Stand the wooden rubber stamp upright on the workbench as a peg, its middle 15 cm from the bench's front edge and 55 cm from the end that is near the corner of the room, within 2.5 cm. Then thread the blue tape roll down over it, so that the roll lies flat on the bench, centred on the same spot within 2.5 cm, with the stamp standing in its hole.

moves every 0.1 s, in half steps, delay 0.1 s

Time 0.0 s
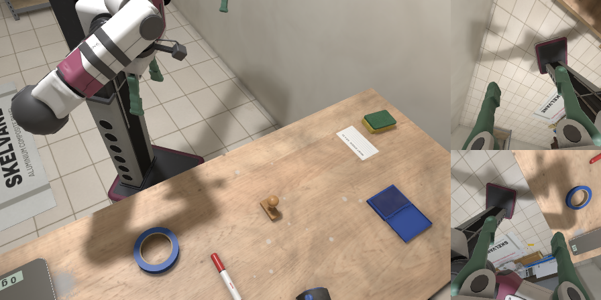C554 R460628382500600500473500404100e423602345 L509648522500600500473500404100e476575568

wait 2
R500500503503500500500
R502500507506500500500e500500500
R502502513508502500500
R502502518511502499500e497496500
R506500524516502501500e493496502
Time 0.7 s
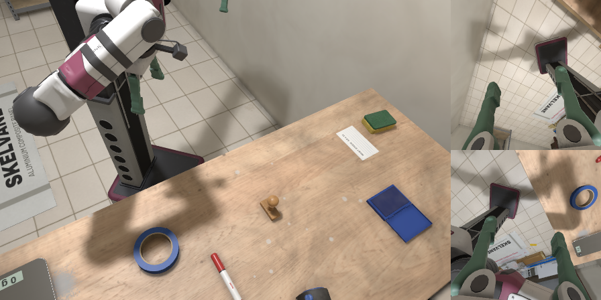C554 R461629384500600505473505404100e424602345 L509648522500600500473500404100e476575568

R504500528518504500500e496498499
R508498534521506500500e497504500
R509496538526508501500e497504500
R512492540530510503500e496502499
R514490545533512502500e497504500
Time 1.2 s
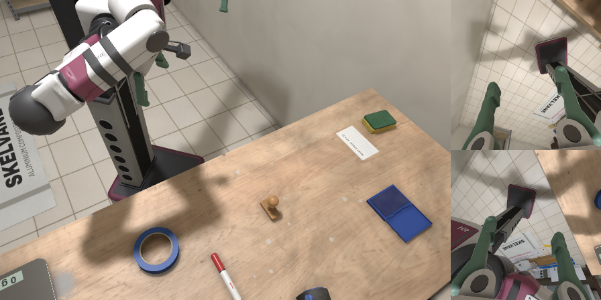C554 R463628394500596528466526410100e422602345 L509648522500600500473500404100e476575568

R518484549536514502500e494504500
R523478550540518503500e494504500
R527474548541522505500
R532468548544524505500
R541460545547528507500
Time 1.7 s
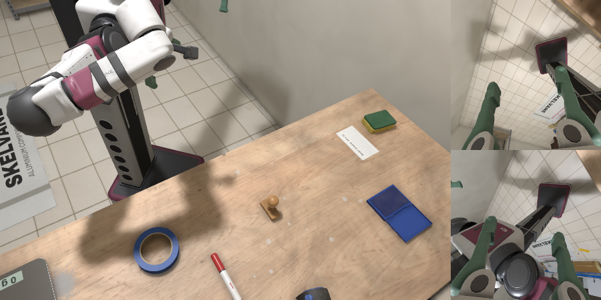C554 R468623406503582557452552429100e421603345 L509648522500600500473500404100e476575568

R550454537550534510500
R561452528550540510500
R570450515552544514500
R582450498552550517500
R592454481553556518500
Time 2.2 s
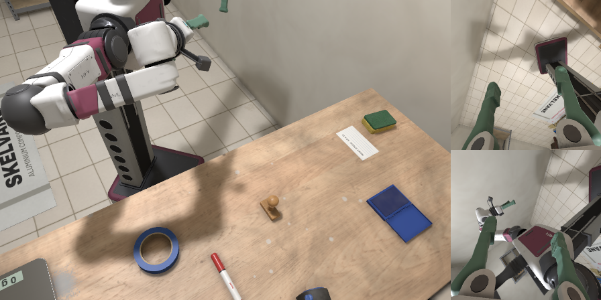C554 R484610413523549584428567481100e418602346 L509648522500600500473500404100e476575568

R600462461555560522500
R607476437554564527500
R610494413551570530500
R607516389550576534500
R599542368549580538500
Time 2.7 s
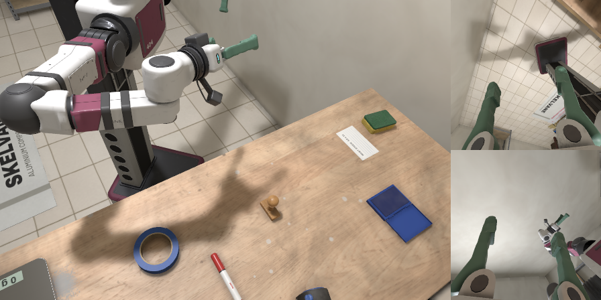C554 R512604397565518574426537556100e417602346 L509648522500600500473500404100e476575568

R582572348545584543500
R559602332542588549500
R527628323540592552500
R490646319538592553500
R459640329537588546500e487524496
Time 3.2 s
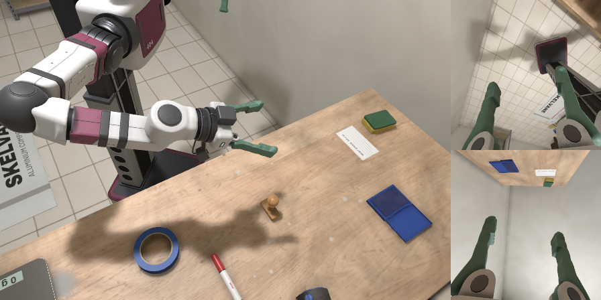C554 R527630353592535516490482598100e415602347 L509648522500600500473500404100e476575568

R459594372534566525500e481560491
R490530442528532496500e482592487
R525484493521506476500
R545470522518494468500
R556468539519488466500
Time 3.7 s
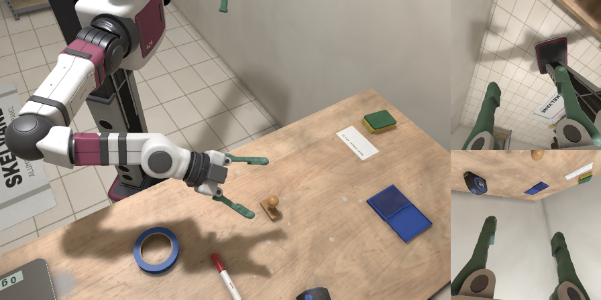C554 R524643332592538495524453585100e412620344 L509648522500600500473500404100e476576568

R565466556521482465500
R572460575519476466500
R575450594519472466500
R574440612517468467500
R570438619510470471500
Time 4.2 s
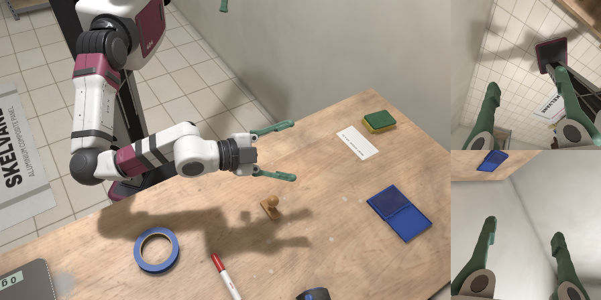C554 R546630355597503523484435574100e435654350 L509648522500600500473500404100e476576568

R564454600503484484500
R553480555496504502500
R536498511494524513500
R524504482498536517500
R514500469504542514500
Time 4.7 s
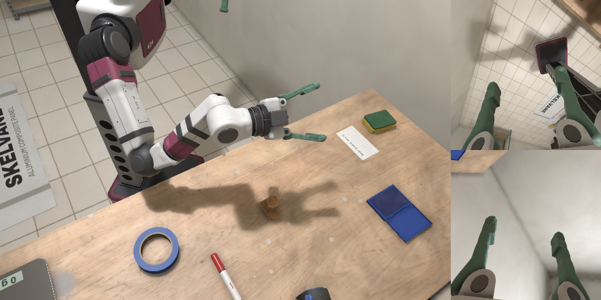C554 R559625368599504515491436576100e460665364 L509648522500600500473500404100e476575568

R507494466509548511500
R496490462515552511500
R484488461520554507500
R471490461528558501500
R459498455544564496500
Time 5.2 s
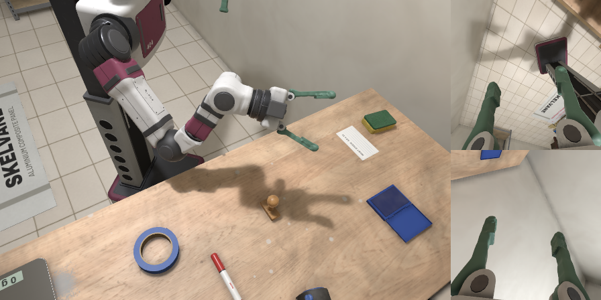C554 R557623359596513474527427562100e471667376 L510648522500600500473500404100e476575568

R458516457558564490500
R471534466566556484500
R483544477567546479500
R491548484564542477500
R491550489560540475500
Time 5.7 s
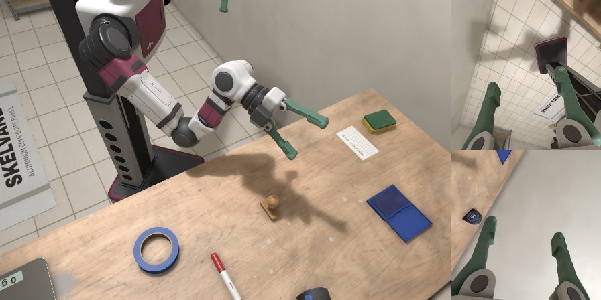C554 R549630350576529442532405495100e480668388 L509648522500600500473500404100e476576568

R491548492557538476500
R491546495554538476500
R490542499550540475500
R490542502547542475500
R489540501543542476500
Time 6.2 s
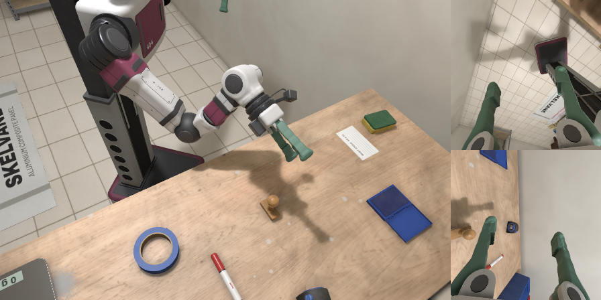C554 R547644349560546434492421439100e482669394 L509648522500600500473500404100e476576568

R489536503538540475500
R488534505535540475500
R488532505533540478500
R488530505530538479500
R486528506526538477500
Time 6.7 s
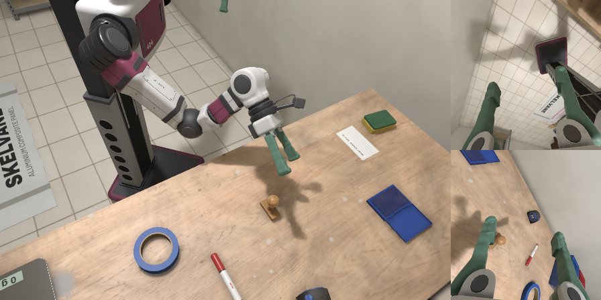C554 R543653350545556431451451428100e483669398 L509648522500600500473500404100e476576568

R488526508523538480500
R488524508522536482500
R488520508517532481500
R488520508516530482500
R489518506515530484500
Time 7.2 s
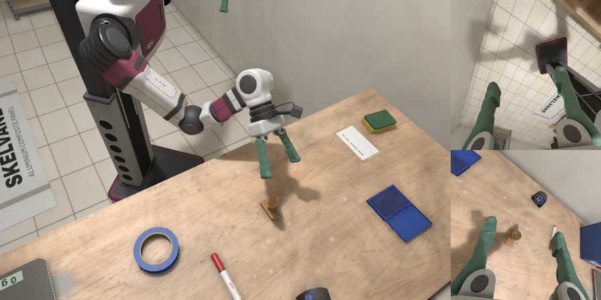C554 R540659352534562429424473440100e483670401 L509648522500600500473500404100e476576568

R491514508513528485500
R491514508509526487500
R492512506508524488500
R492510506508522488500
R492510506507518490500
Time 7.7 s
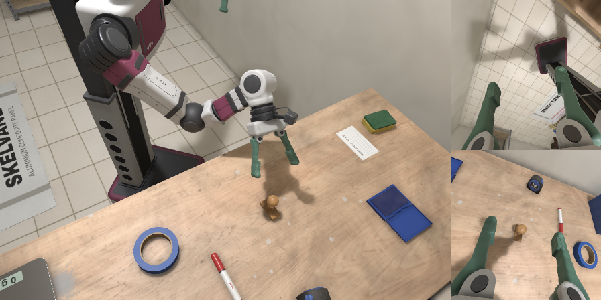C554 R538663354524565428409490460100e483670404 L509648522500600500473500404100e476576568

R493508505505516491500
R495506503504514493500
R497504503503510494500
R497504503504508496500
R497504503503506497500
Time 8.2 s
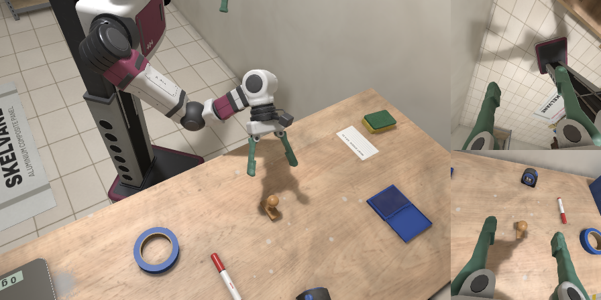C554 R536665356519567428404499473100e484670405 L509648522500600500473500404100e476576568

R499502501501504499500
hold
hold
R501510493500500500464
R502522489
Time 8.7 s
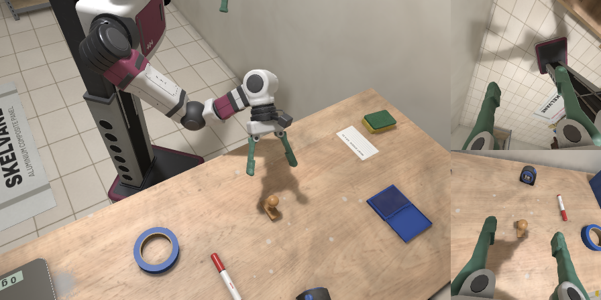C554 R536666356519567428403500475100e484670405 L509648522500600500473500404100e476576568

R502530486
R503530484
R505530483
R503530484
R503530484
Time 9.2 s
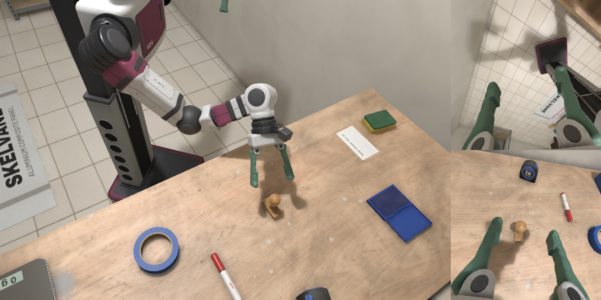C554 R537675351518567428403500475073e480673403 L509648522500600500473500404100e476576568

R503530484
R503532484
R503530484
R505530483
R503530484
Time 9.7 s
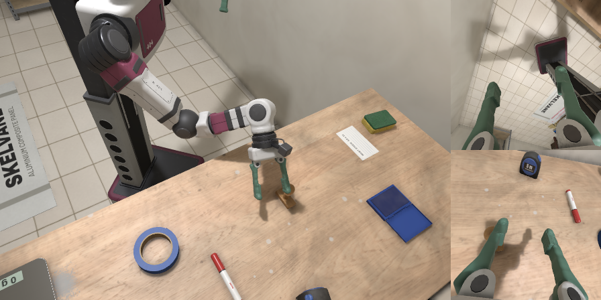C554 R538683346518567428403500475064e478675401 L509648522500600500473500404100e476576568

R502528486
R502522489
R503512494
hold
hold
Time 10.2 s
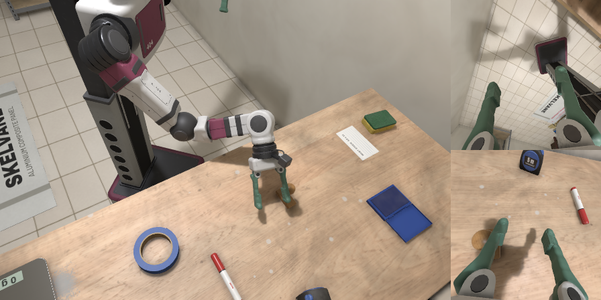C554 R539688344518567428403500475064e476676400 L509648522500600500473500404100e476576568

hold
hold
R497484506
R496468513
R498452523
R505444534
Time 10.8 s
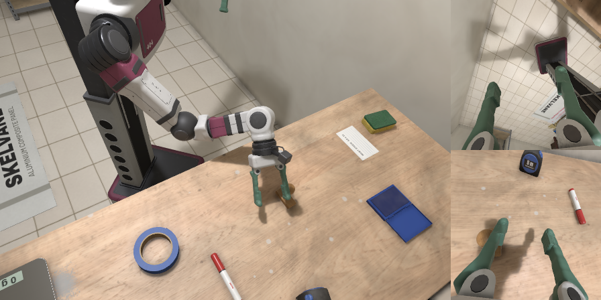C554 R539684346519567428403500475064e478674401 L509648522500600500473500404100e476576568

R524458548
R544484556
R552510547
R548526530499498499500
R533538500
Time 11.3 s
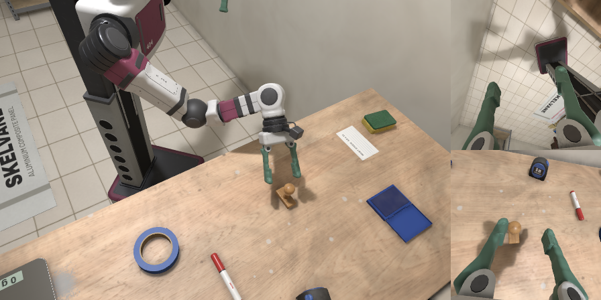C554 R547678357518567428403500475064e485669408 L509648522500600500473500404100e476575568

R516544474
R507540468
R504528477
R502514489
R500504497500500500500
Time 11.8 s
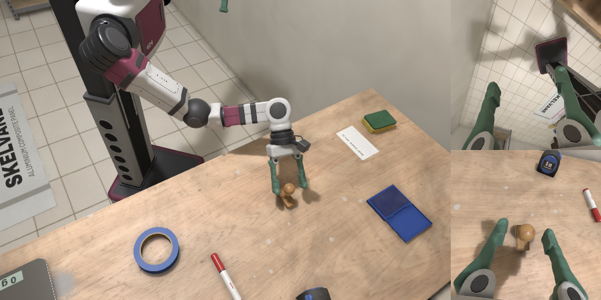C554 R552688353519567428403500474064e485668406 L509648522500600500473500404100e476575568

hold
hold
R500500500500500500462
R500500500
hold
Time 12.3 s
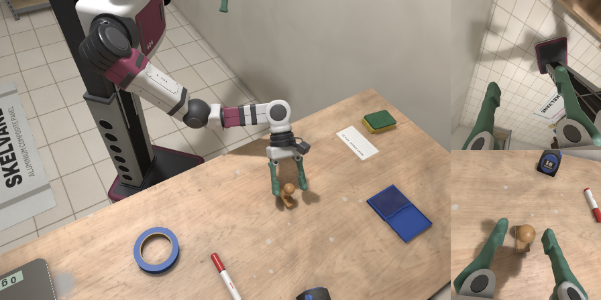C554 R552688353519567428403500475064e485668406 L509648522500600500473500404100e476576568

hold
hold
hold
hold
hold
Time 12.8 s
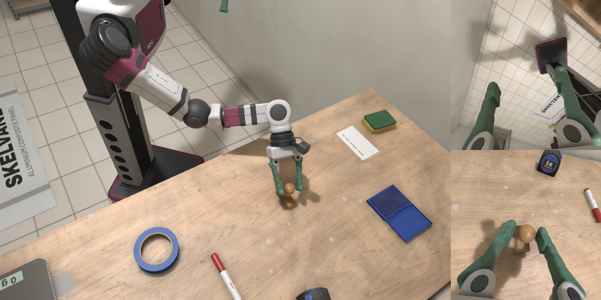C554 R552688353519567428403500474034e485668406 L509648522500600500473500404100e476576568

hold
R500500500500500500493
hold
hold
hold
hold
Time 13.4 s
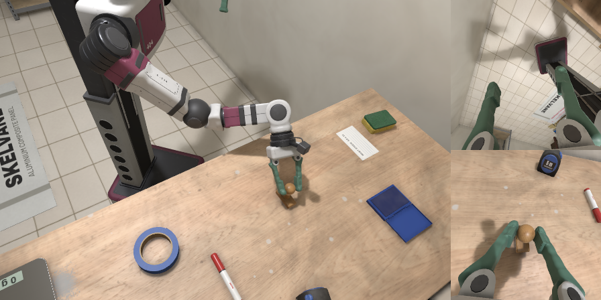C554 R552688353519566428403500474029e485668406 L509648522500600500473500404100e476576568

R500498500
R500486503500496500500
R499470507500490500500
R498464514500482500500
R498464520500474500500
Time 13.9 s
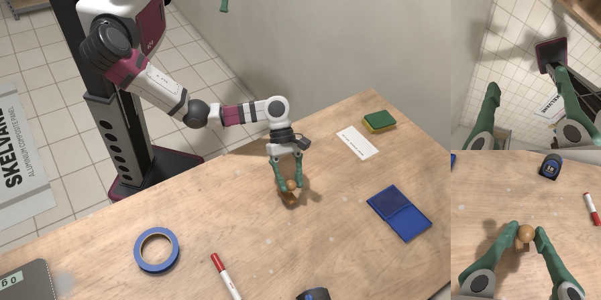C554 R552684355523567429405500469029e485669406 L510648522500600500473500404100e476576568

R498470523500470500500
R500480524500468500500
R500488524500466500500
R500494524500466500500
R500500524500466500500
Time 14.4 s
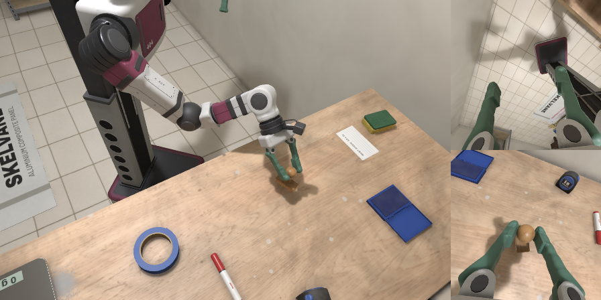C554 R552678361544567440419500442029e480674408 L509648522500600500473500404100e476575568

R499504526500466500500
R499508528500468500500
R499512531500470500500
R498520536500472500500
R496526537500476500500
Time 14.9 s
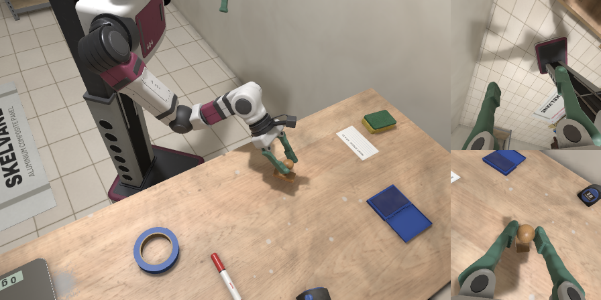C554 R551680369560567456440500420029e474679410 L509648522500600500473500404100e476575568

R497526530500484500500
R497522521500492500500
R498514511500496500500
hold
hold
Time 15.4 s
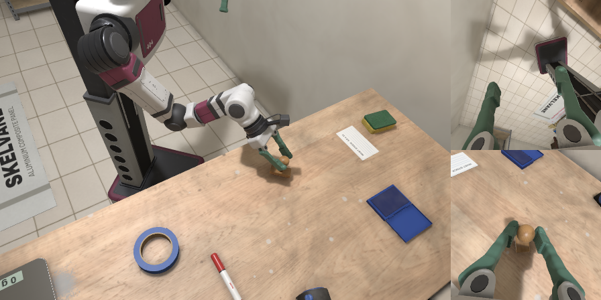C554 R551685375565566462450500414029e469683415 L509648522500600500473500404100e476576568

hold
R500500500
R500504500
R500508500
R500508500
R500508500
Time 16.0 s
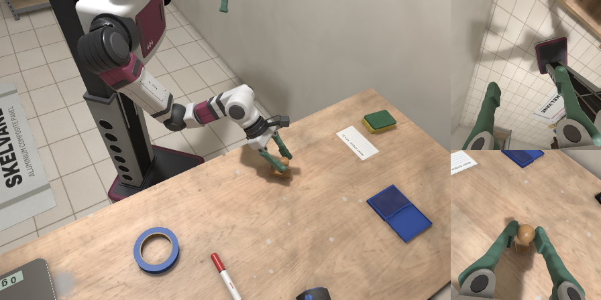C554 R551687375565566462450500414029e469683415 L509648522500600500473500404100e476576568

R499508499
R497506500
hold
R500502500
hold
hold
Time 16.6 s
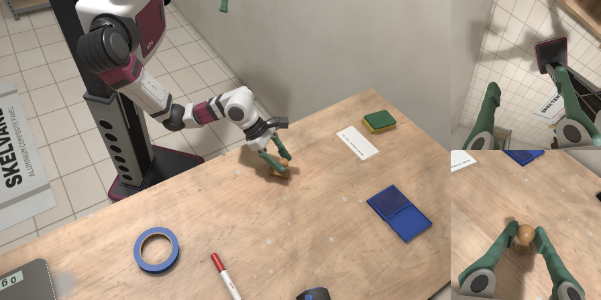C554 R551688375565566462450500414029e468683415 L509648522500600500473500404100e476576568

R500502500500500500521
hold
hold
hold
hold
hold
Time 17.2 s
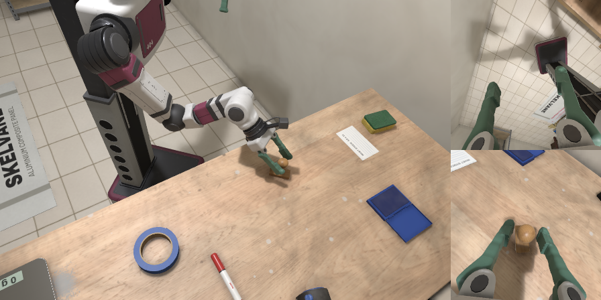C554 R551688375565566462450500414048e468684416 L509648522500600500473500404100e476576568

hold
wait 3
R496484502500500500492
R492466503
R483448501501502501500
R475440489501504501500
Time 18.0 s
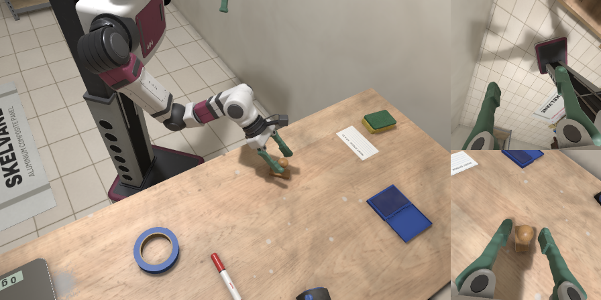C554 R550685376565566462450500414050e469683416 L509648522500600500473500404100e476576568

R465462452503512503500
R457490419504518504500
R451504405506522505500
R445508402507524504500
R441508407507524504500
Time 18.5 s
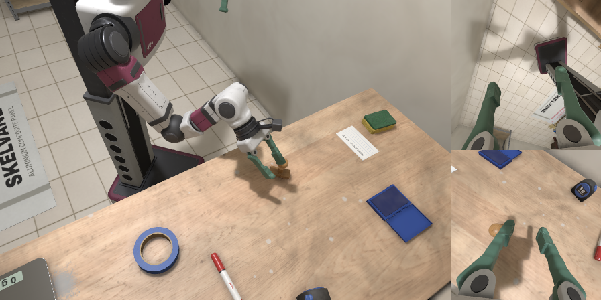C554 R540677361558569457439501421042e468682400 L509648522500600500473500404100e476576568

R436506413507526507500
R430506419507528507500
R425508425506528505500
R418510429507528507500
R413508435507530507500
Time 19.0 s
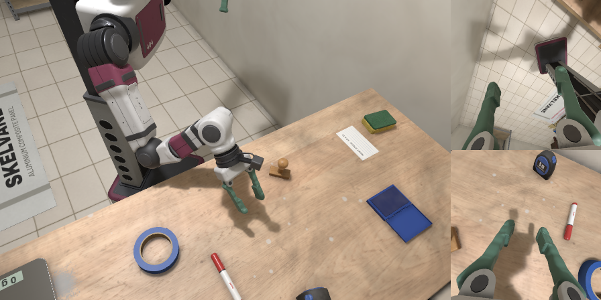C554 R519680335541576449420503441042e450677372 L509648522500600500473500404100e476576568

R406508446507530507500
R401508457509530505500
R396508469510532507500
R397508477509532508500
R407508487507528507500
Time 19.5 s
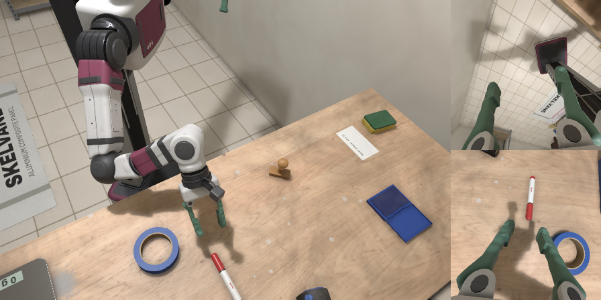C554 R492682322520582446406502467042e424663355 L509648522500600500473500404100e476576568

R420506496507522504500
R442504502506516503500
R462504504503512503500
R482502502503506503500
hold
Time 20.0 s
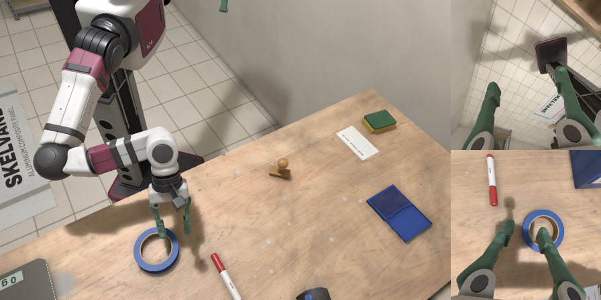C554 R475683322509585448401500483042e410648350 L509648522500600500473500404100e476576568

hold
hold
R500512494499500499500
R500526492
R499538489
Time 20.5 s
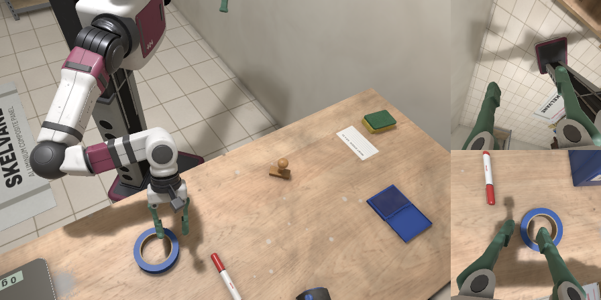C554 R475685321509585448401500483042e409651351 L509648522500600500473500404100e476576568

R501544487
R502542489
R501536493499500499500
R500528494
R500522494
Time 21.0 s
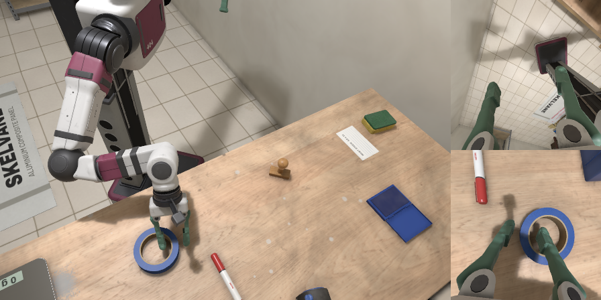C554 R475695318509585448401500483042e411662357 L509648522500600500473500404100e476576568

R500512497
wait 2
R500500500500500500460
R500500500500500500460
R500500500500500500460
hold
